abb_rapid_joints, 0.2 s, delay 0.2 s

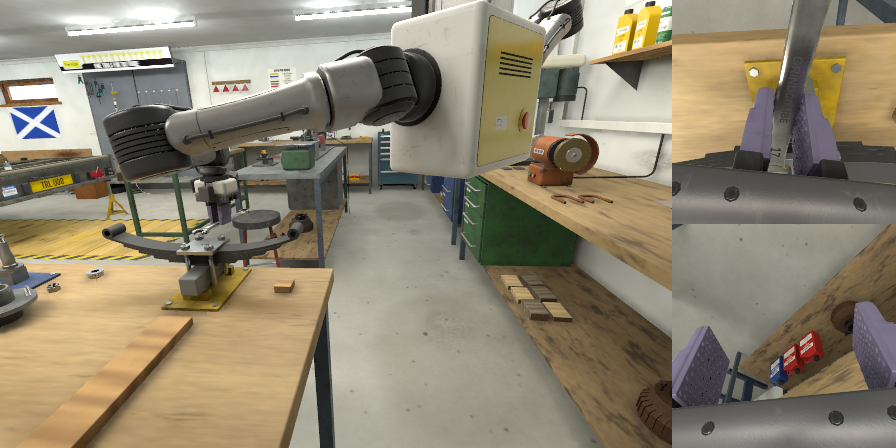R joints 19 125 -22 139 113 -66 31, 275 -416 337, 0 0 -100, 0 -100 0, 94. L joints 68 62 -80 106 77 -84 -20, 483 346 138, -1 0 -100, -90 -43 1, 18. Torso joints 447. Base. Camera -347 710 383, 70 -65 -30, -69 -72 -4
T_ROB_R: MoveAbsJ [18.9,125.1,-22.1,138.8,113.5,-66.2,31.2], vmax, fine, tool0;
T_ROB_R: g_MoveTo 94.0;
T_ROB_L: MoveAbsJ [67.6,61.6,-79.5,106.2,77.4,-84.5,-20.0], vmax, fine, tool0;
T_ROB_L: g_MoveTo 17.8;
Set_torso [447.0];
Set_base [0.0,0.0,0.0];

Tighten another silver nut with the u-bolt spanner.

T_ROB_R: MoveAbsJ [19.0,125.1,-22.1,138.8,113.5,-66.3,31.2], vmax, fine, tool0;
T_ROB_L: MoveAbsJ [67.4,61.0,-77.8,107.9,77.9,-86.6,-1.8], vmax, fine, tool0;
T_ROB_L: g_MoveTo 0.1;
